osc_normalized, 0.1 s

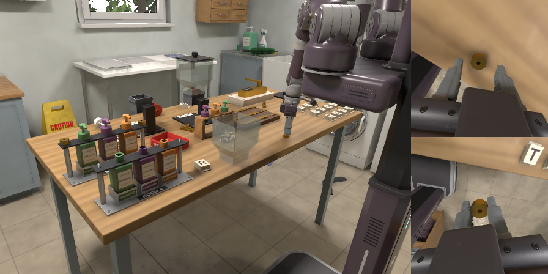R 244 -400 198, 0 0 -100, 36 -93 0, 27. L 332 -134 42, 0 -1 -100, 49 -87 1, 53. Base. Camera -303 965 521, 67 -63 -40, -67 -74 3

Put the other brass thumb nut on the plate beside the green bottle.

[0.000, 0.000, 0.000, 0.000, 0.000, 0.000, 0.56, 0.003, 0.002, -0.013, 0.000, 0.000, 0.000, 0.16, 0.000, 0.000, 0.000]
